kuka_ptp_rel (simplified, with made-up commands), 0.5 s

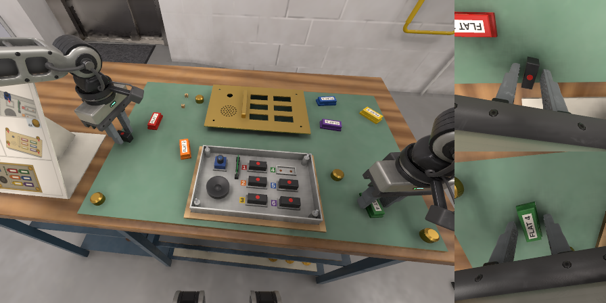R joints 101 80 -125 131 -105 71 50, 296 -307 32, 0 0 -100, -5 100 0, 39. L joints 92 48 -111 90 -89 71 -69, 481 272 34, 0 0 -100, -94 34 0, 31. Torso joints 424. Base. Head 0 53. Camera 114 0 449, 60 0 -80, 0 -100 0

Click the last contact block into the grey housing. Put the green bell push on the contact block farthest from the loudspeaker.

R: PTP_REL {A1 -0.03, A2 -0.07, A3 -0.02, A4 -0.04, A5 -0.01, A6 0.00, A7 0.05}
R: GRIP(0.0)
L: PTP_REL {A1 -0.05, A2 -0.05, A3 0.00, A4 -0.05, A5 0.00, A6 -0.02, A7 -0.03}
L: GRIP(0.0)
